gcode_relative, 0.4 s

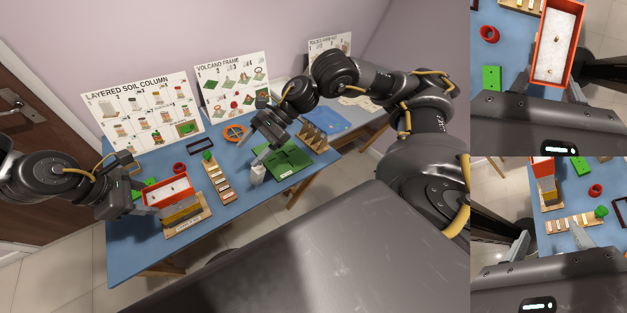R 377 -191 227, -5 71 -71, 100 8 1, 74. L 367 106 191, 2 -43 -90, -100 -7 1, 58. Base. Head -25 52. Camera 118 -31 595, 56 -26 -79, -42 -91 0

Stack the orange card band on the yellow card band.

T2 G91 G1 X0.1 Y-0.1 Z-56.6 A0.0 B0.0 C0.0 S55.7
